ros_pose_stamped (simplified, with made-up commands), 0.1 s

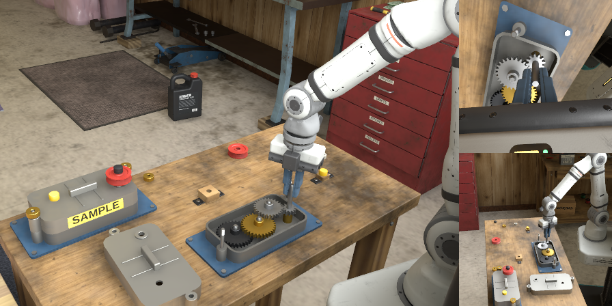R 381 163 101, 0 0 -100, -77 -63 0, 11. Base. Camera -397 703 746, 77 -37 -51, -40 -91 6
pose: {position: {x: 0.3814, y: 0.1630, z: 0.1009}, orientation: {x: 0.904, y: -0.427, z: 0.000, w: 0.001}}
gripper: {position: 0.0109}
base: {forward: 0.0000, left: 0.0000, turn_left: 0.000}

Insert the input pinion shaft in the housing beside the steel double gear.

pose: {position: {x: 0.3815, y: 0.1630, z: 0.0998}, orientation: {x: 0.904, y: -0.427, z: 0.000, w: 0.002}}
gripper: {position: 0.0359}
